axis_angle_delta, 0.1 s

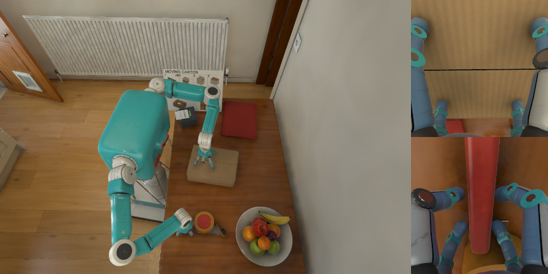R 330 -381 776, 1 0 -100, 54 84 0, 47, tips 0 -31 123, 31 0 123, 0 30 123, -30 0 123. L 372 10 874, 0 0 -100, -71 -70 0, 126, tips 0 73 123, 73 0 123, 0 -73 123, -74 0 123. Base. Camera 476 -666 2129, -9 55 -83, 99 17 1

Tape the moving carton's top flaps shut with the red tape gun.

right position: 0.1 0.0 0.0; rotation: -0.84 -0.53 -0.14 0.1; gripper: 3.3; thumb: 0.0 0.3 -0.1; index: -0.5 0.0 -0.1; middle: 0.0 -0.6 -0.2; ring: 0.6 0.0 -0.1
left position: -0.1 0.2 -1.0; rotation: 0.21 0.97 0.13 0.7; gripper: 11.8; thumb: 0.0 -0.2 0.0; index: -0.3 0.0 0.1; middle: 0.0 0.8 0.3; ring: 0.6 0.0 0.2
base: 0.0 0.0 0.0
